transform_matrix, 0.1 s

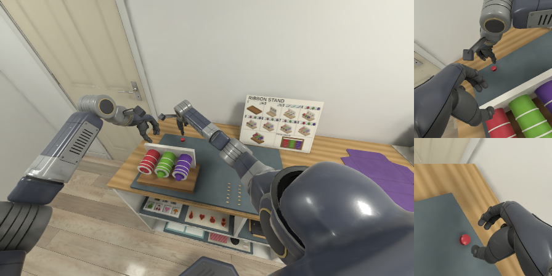R 731 -268 103, 0 0 -100, 97 -26 0, 40, tips 15 19 125, 24 74 125, 6 75 125, -10 40 66, -22 39 59. L 606 -91 236, -12 -13 -98, -72 70 0, 38, tips 15 -21 124, 23 -74 126, 6 -74 125, -10 -41 66, -22 -39 60. Base. Head -33 42. Camera 105 -46 634, 62 -40 -67, -54 -84 0
right matrix: 0.262 0.965 0.000 0.731 0.965 -0.262 0.000 -0.268 0.000 0.000 -1.000 0.103; gripper: 0.040; thumb: 0.015 0.019 0.125; index: 0.024 0.074 0.125; middle: 0.006 0.075 0.125; ring: -0.010 0.040 0.066; little: -0.022 0.039 0.059
left matrix: -0.687 -0.716 -0.123 0.606 -0.705 0.698 -0.126 -0.091 0.176 0.000 -0.984 0.236; gripper: 0.038; thumb: 0.015 -0.021 0.124; index: 0.023 -0.074 0.126; middle: 0.006 -0.074 0.125; ring: -0.010 -0.041 0.066; little: -0.022 -0.039 0.060
base: 0.000 0.000 0.000
head: -0.571 0.738

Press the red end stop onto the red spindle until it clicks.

right matrix: 0.262 0.965 0.000 0.733 0.965 -0.262 0.000 -0.267 -0.001 0.000 -1.000 0.085; thumb: 0.015 0.020 0.125; little: -0.021 0.040 0.059
left matrix: -0.686 -0.717 -0.123 0.607 -0.706 0.697 -0.126 -0.091 0.176 0.001 -0.984 0.236; little: -0.021 -0.039 0.059
